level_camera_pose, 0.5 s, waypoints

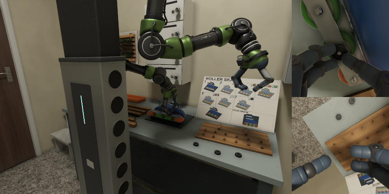R 397 147 599, 0 100 0, -52 0 85, 24, tips 0 -21 129, 12 20 131, -12 20 131. L 137 339 908, 0 100 0, 91 0 42, 6, tips 0 10 142, 12 -15 146, -12 -10 145. Base. Camera 426, -1 26 97, 100 3 0
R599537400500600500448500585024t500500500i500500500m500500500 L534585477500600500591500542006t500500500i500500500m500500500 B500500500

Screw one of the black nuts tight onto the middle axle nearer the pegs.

Rt500499500i500500501m500501500 L534586477500600500597500525000t500483492i500519492m500513493
